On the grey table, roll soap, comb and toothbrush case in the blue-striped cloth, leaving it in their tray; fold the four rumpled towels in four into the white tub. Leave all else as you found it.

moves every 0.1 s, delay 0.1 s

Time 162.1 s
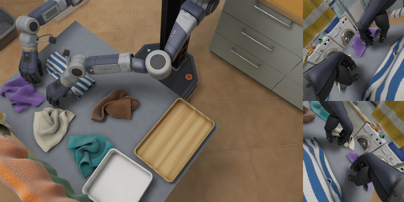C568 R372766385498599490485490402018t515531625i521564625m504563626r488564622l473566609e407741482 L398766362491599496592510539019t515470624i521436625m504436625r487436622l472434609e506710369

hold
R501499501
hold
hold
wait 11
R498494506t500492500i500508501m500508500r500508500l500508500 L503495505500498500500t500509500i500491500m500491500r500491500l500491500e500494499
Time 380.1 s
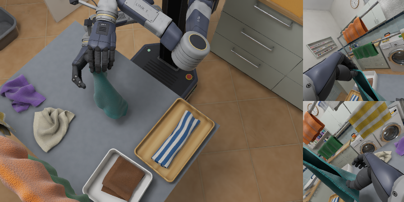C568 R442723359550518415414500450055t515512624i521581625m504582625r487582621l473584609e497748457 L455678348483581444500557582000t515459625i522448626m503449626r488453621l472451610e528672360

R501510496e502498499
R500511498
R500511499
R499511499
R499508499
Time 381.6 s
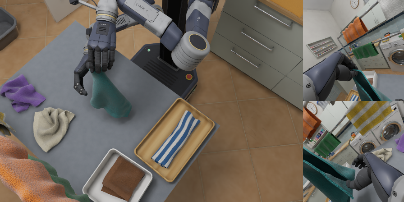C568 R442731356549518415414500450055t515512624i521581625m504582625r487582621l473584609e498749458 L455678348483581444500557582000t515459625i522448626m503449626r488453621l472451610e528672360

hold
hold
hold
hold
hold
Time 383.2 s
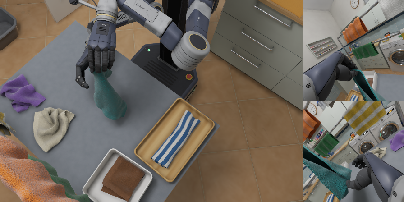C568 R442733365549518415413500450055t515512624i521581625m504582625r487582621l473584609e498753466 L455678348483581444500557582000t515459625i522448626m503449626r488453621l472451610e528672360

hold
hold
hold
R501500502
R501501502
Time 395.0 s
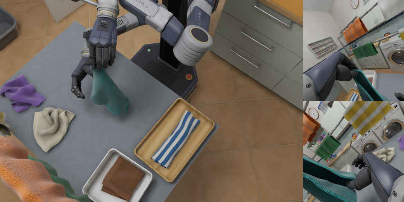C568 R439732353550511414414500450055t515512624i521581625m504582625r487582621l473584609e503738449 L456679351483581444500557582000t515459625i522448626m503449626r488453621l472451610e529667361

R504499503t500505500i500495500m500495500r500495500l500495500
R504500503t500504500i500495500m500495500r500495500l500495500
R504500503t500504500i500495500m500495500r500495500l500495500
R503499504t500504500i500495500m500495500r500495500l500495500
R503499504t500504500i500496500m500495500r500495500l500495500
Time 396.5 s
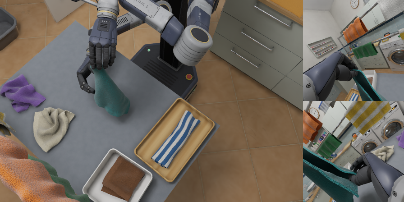C568 R444732356550511414414500450012t515532625i521559625m504559625r487559622l472560609e507739453 L456679351483581444500557582000t515459625i522448626m503449626r488453621l472451610e529667361

Rt500505500i500495500m500495500r500495500l500495500
Rt499506500i500495500m500495500r500495500l500495500
Rt499506500i500494500m500494500r500495500l500495500
Rt500508499i500493498m500494499r500495500l501496500
Rt500508498i500495498m500497498r500496500
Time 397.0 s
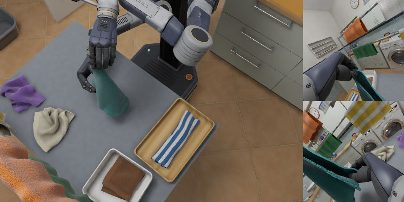C568 R444732356550511414414500450002t515536626i521555627m504552627r487551622l472552609e507739453 L456679351483581444500557582000t515459625i522448626m503449626r488453621l472451610e529667361

Rt501520493i499490496m501494496
Rt502531488i498485494m501491495
Rt503537484i498482492m501489495
hold
hold
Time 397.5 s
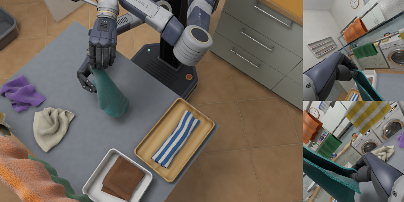C568 R444732356550511414414500450000t514536626i519552626m503552626r487547622l473549609e507739453 L456679351483581444500557582000t515459625i522448626m503449626r488453621l472451610e529667361

hold
hold
hold
hold
hold
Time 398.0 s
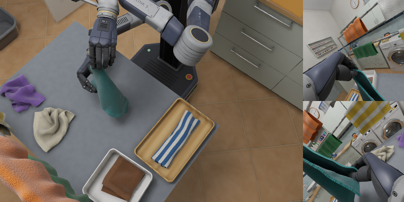C568 R444732356550511414414500450000t515538626i522553626m502552627r487547622l473549609e507739453 L456679351483581444500557582000t515459625i522448626m503449626r488453621l472451610e529667361

hold
hold
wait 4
Re492512506
Re485523514
Re481527517
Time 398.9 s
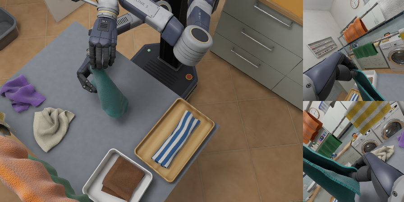C568 R444732356550511414414500450000t515538626i522553626m502552627r487547622l473549609e506741455 L456679351483581444500557582000t515459625i522448626m503449626r488453621l472451610e529667361

Re479525517
Re478523516
Re477520516
Re476518515
R500500506e483514514 L501500505500502501500
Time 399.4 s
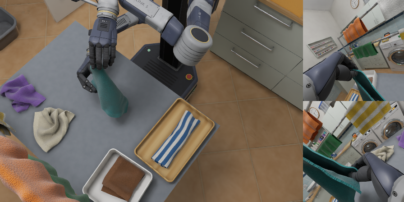C568 R444732356550511414414500450000t515538626i522553626m502552627r487547622l473549609e495754464 L456679351483581444500557582000t515459625i522448626m503449626r488453621l472451610e529667361

R499501516500500500500e493510515 L502502511501507502500e509502497
R499500526501500501500 L504504516501511502500
R500500532502500501500 L506504519501513502500
R500501533 L506505520502515503500
R499502533501499501500 L505506520502515503500
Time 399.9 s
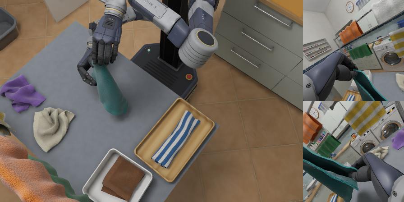C568 R443733366550513414413500450000t515538626i522553626m502552627r487547622l473549609e489760475 L457680357473581448511556582000t515459625i522448626m503449626r488453621l472451610e534669359

R498502534502499501500 L505506520502515503500
R498501534502500501500 L505506520502515503500e519514495
R499498533502499502500 L505506519502515504500
R498496531504498504500 L507507517504514504500
R495494528507497507500 L508507513506513504500
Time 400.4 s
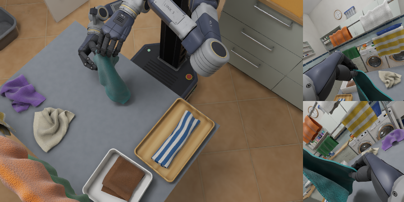C568 R442733383550517415414499449000t515538626i522553626m502552627r487547622l473549609e485764492 L458684368455580462530554578000t515459625i522448626m503449626r488453621l472451610e544677356

R492491524509496509500 L508507509507512504500
R491488519509495510500 L508507506508510504500
R492490515509495509500e417505527 L507506505507508504500
R493492514509496508500e415495528 L506506504507506504500
R493490514508496509500e421486521 L507506503507506504500
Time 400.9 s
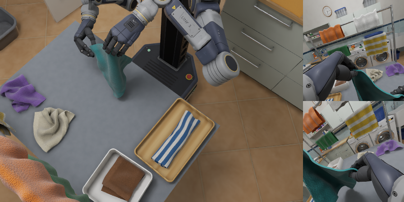C568 R438729395551537423418494443000t515537626i522553626m502552627r487547622l473549609e462767499 L462688373443580482542547577000t515459625i522448626m503449626r488453621l472451610e556692355

R493487513509495510500e428479511 L508506502508507504500
R493486512510495511500e436474503 L508507502508508503500
R494485511509496512500e443471499 L507507502508507503500
R494484511509496512500e448469496 L507507502508506504500
R494484510509496511500e453466492 L506507503507506504500
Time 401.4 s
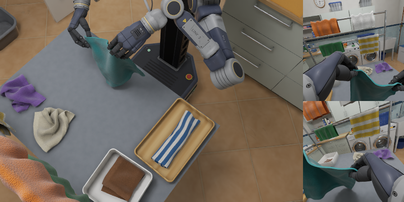C568 R434724402547560435424490436000t516537626i522553626m502552627r487547622l473549609e425755505 L465691375436577502549539578000t515459625i522448626m503449626r488453621l472451610e565707358

R495483509509497512500e458463490 L506508503507505503500
R496483508509498512500 L506508502507504502500
R497483507509498513500 L505508502507504502500
R497483506509498513500 L504508502506503502500e508515510
R497482506508498512500 L504508502506503502500
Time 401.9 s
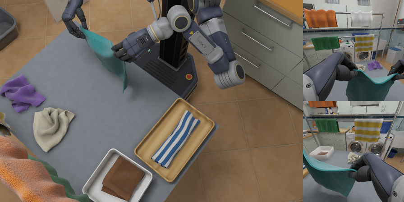C568 R431715407534579449431485430000t516538626i522553627m502552627r487547622l473549609e402735499 L468696376433572518554532578000t515459625i522448626m503449626r488453621l472451610e571720364

R497482506508499512500 L504508503506504502500
R497482506509499513500 L504508503507503502500
R497482506509498513500 L504507502507503502500
R497483506508498513500e488455494 L504508502506503502500
R498484506508499512500e489451501 L504508502506503501500
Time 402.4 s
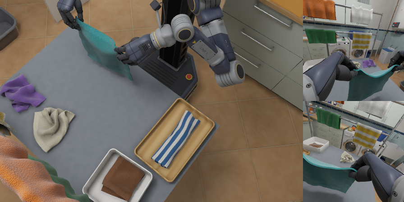C568 R428706410514592464437480425000t516538626i522553627m502552627r487547622l473549609e391713490 L470700378431566530558524578000t515459625i522448626m503449626r488453621l472451610e575729371

R499489505505499508500e495466502 L503504502504502501500
R500495503 L502501501
hold
hold
hold
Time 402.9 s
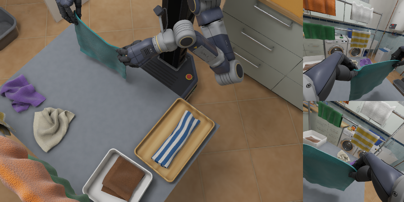C568 R427702412504596471441479422000t516538626i522553627m502552627r487547622l473549609e389699490 L471702378431563536560521577000t515459625i522448626m503449626r488453621l472451610e576734374

hold
hold
hold
hold
hold
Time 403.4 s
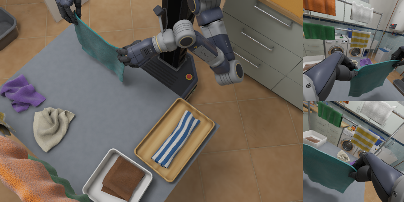C568 R427702412504596471441479422000t516538626i522553627m502552627r487547622l473549609e389699490 L471702378431563536560521577000t515459625i522448626m503449626r488453621l472451610e576734374

hold
hold
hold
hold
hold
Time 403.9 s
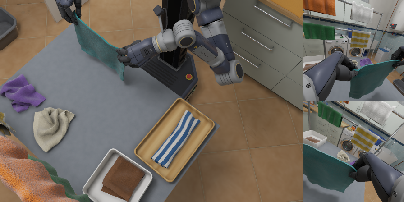C568 R427702412504596471441479422000t516538626i522553627m502552627r487547622l473549609e389699490 L471702378431563536560521577000t515459625i522448626m503449626r488453621l472451610e576734374

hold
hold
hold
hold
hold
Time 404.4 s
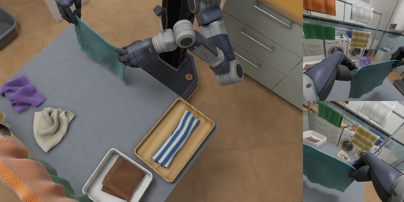C568 R427702412504596471441479422000t516538626i522553627m502552627r487547622l473549609e389699490 L471702378431563536560521577000t515459625i522448626m503449626r488453621l472451610e576734374

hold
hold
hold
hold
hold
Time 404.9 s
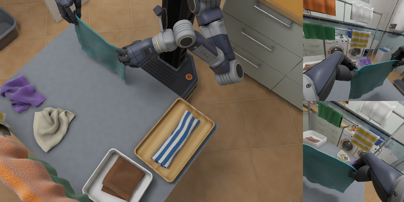C568 R427702412504596471441479422000t516538626i522553627m502552627r487547622l473549609e389699490 L471702378431563536560521577000t515459625i522448626m503449626r488453621l472451610e576734374

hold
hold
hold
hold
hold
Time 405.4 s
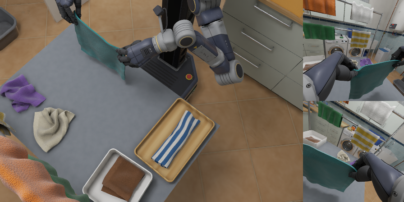C568 R427702412504596471441479422000t516538626i522553627m502552627r487547622l473549609e389699490 L471702378431563536560521577000t515459625i522448626m503449626r488453621l472451610e576734374

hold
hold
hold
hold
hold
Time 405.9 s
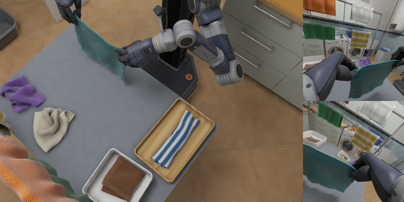C568 R427702412504596471441479422000t516538626i522553627m502552627r487547622l473549609e389699490 L471702378431563536560521577000t515459625i522448626m503449626r488453621l472451610e576734374

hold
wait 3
R499510500501500500500 L500507500
R498520500502500499500 L500514500501500499500
R498526499 L499518499502500499500
R497528498501500499500 L498521497502500498500
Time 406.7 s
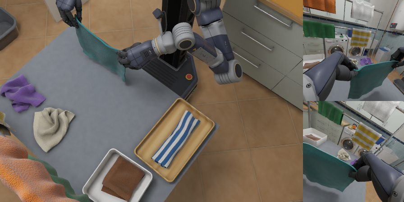C568 R426708412505596473440481422000t516538626i522553627m502552627r487547622l473549609e389702491 L470706378432563537560519578000t515459625i522448626m503449626r488453621l472451610e576736376

R495528494502500498500e504517508 L495522493502500498500
R492526490503500498500 L492521489502500498500
R489523487504500498500 L489520485503500497500e496502501
R487520485504500497500 L487520482504500497500e495499497
R486519484503500497500 L486519481503500497500
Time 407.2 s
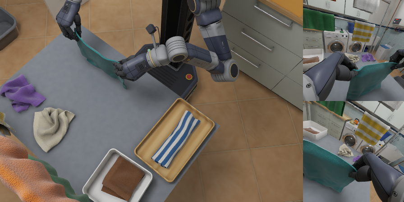C568 R422722406508597478440487421000t516538626i522553627m502552627r487547622l473549609e391712494 L466718372434564540561513578000t515459625i522448626m503449626r488453621l472451610e574742381

R486518484503501497500 L486518482503500497500
R487517484503501497500 L487518482503500497500
R487518484504500498500 L487519482504500497500
R487519484503500498500 L487520483504500497500
R487519484503500498500 L487520483503499497500
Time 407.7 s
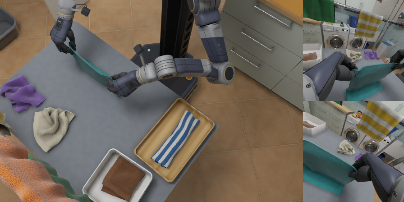C568 R415733397514598485439496421000t516537626i522553627m502552627r487547622l473549609e392716491 L458729362438564546562503579000t515459625i522448626m503449626r488453621l472451610e570742378

R487519484503500497500e501502491 L488520483503499497500e492497494
R487519484503500497500 L488520483503500498500e491496493
R487518484503500498500 L487519483503500498500
R487518484503500498500 L487519483503500497500
R486518483503500498500 L487518481503499497500
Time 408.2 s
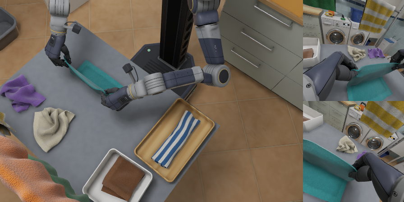C568 R408744388519598491440504420000t516537626i522553627m502552627r487547622l473549609e393718487 L451741353442564550562495579000t515459625i522448626m503449626r488453621l472451610e564741375

R485517482503501498500 L486517481503499498500
R485516482503501497500 L486517481502500498500
R486515482503500497500 L486517482502500498500
R488513484502500498500e502496485 L488514484502499498500
R490510488501500499500 L491511487502499498500
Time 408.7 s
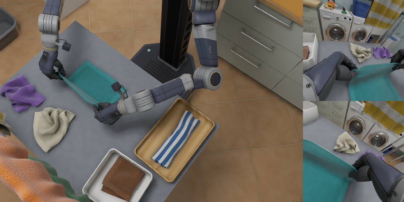C568 R401754379524597498440513421000t516537626i522553627m502552627r487547622l473549609e395720478 L443751342445564553561488578000t515459625i522448626m503449626r488453621l472451610e556739371

R494505494 L495506493
hold
hold
hold
hold
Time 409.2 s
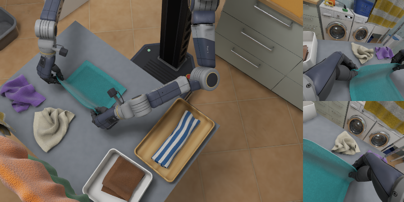C568 R399756376524597498440513421000t516537626i522553627m502552627r487547622l473549609e396719476 L441754340445564554561486578000t515459625i522448626m503449626r488453621l472451610e552738370

hold
R504498507495500504500 L507497509495500504500e511507507
R510497514490500508500 L514495517490500508500e522517517
R514496519487500510500 L517494522487500510500
R514497520487500510500 L517495523486500510500
R514500520487500510500 L517497523486500509500
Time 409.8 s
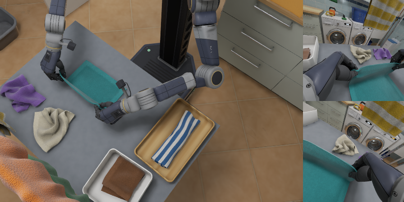C568 R402755380515598486439497421000t516537626i522553627m502552627r487547622l473549609e396724485 L445752345439564546561502579000t515459625i522448626m503449626r488453621l472451610e560744377

R514502520487500510500e514524532 L518500523486500509500
R515504521488500510500e518526533 L518503524486500508500
R516505521488500510500e524528533 L518506524487500508500
R514507520488500509500e529528533 L518509523488500507500
R513508518489500508500 L517512521488500506500
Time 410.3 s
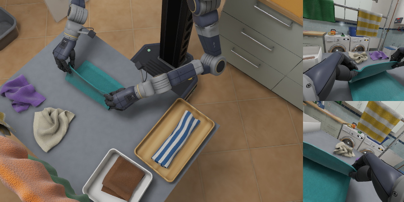C568 R409756390496593462442467425000t516538626i522554627m502552627r487547622l473549609e405738503 L454753357428563528557532575000t515459625i522448626m503449626r488453621l472451610e567759402

R510509515492500507500 L513512518490500505500e491513554
R508509512493500506500 L510509514492500504500e503503533
R507509511494500505500 L509510512493500504500e524494510
R508509510494500505500 L510513512493500504500e540486494
R508510510493500506500 L510515513493500503500e543482487
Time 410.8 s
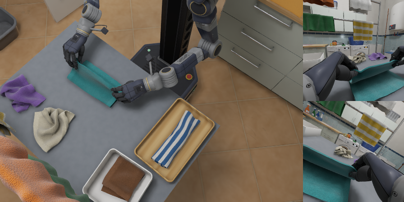C568 R414761397486584448448449432000t516538626i522554627m502552627r487547622l473549609e422749518 L459758366421559515552552568000t515459625i522449626m503449626r488453621l472451610e569764425

R507511511493500506500e527506520 L510515513494500503500e538480485
R506510510494500505500e520502517 L509513511495500503500e528483488
R505508508495500504500e513500512 L507511508495499502500e518488492
R504507506496500503500e510500509 L505509506496499502500e512491494
R503507506497500502500e509499508 L505508505497500501500e509493495
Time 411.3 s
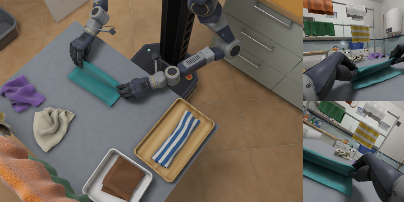C568 R417766402478575438453436439000t516538626i522555627m502552627r487547622l473549609e434752528 L464765371418556508548562562000t515459625i522449626m503449626r488453621l472451610e587755419

R502504504498500501500e505499505 L504505503498500501500e506495497
R501501502499500501500 Le502498498
L501500501499500500500
hold
hold
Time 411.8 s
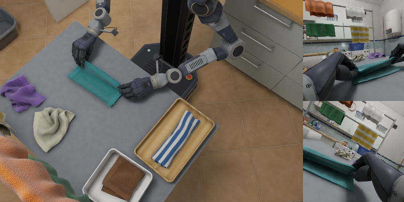C568 R418767403476573435455433441000t516538626i522555627m502552627r487547622l473549609e437752530 L465768372417555506547564561000t515459625i522449626m503449626r488453621l472451610e589753418

hold
L501499500
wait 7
R499499500t502532486i497481492m502490495r500501500l499501500 L500499499t503473487i498517492m501509495r500499501l500499500
R497499499t501515493i499494497m502501497r499510501l497509501e491498498 L500499498t501489494i499504497m501498498r499491502l498492501
R497499498t498492498i498510499m501513499r499521501l498521501e488496497 L499498497t501511499i501486500m501484499r499479501l498482501
R497498498t496481498i494520499m501517499r500523500l500522500e489496497 L499498496t501522500i501482500m501479499r499476500l500475500
